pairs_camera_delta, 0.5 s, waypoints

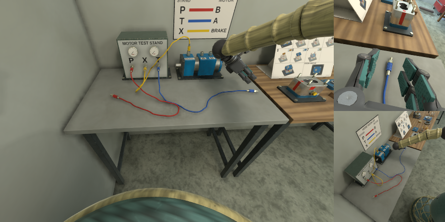R 448 -193 735, 80 46 38, -8 71 -70, 50. Camera 1322, 0 -72 -70

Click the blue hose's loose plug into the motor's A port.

position x=+18 y=+23 z=+10 rotation rx=-1.0 ry=+1.1 rz=-1.5
